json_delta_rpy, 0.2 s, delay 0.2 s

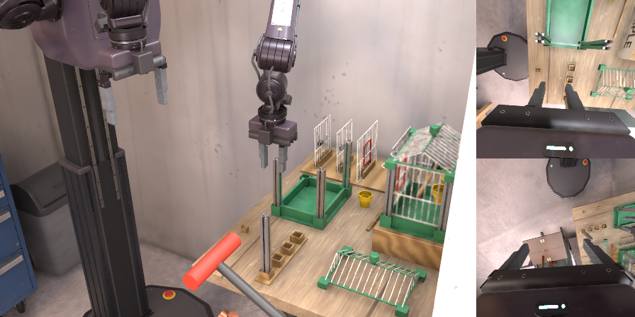R 406 -183 478, 0 0 -100, 0 100 0, 110. L 446 172 213, 0 0 -100, 98 17 0, 40. Base. Camera 1199 -756 863, -61 64 -47, 74 67 -4

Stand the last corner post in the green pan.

{"right": {"position": {"x": -0.8, "y": 0.0, "z": 0.3}}, "left": {"position": {"x": 26.6, "y": -41.5, "z": 1.7}, "rotation": {"roll": -0.1, "pitch": -0.2, "yaw": -0.5}}}
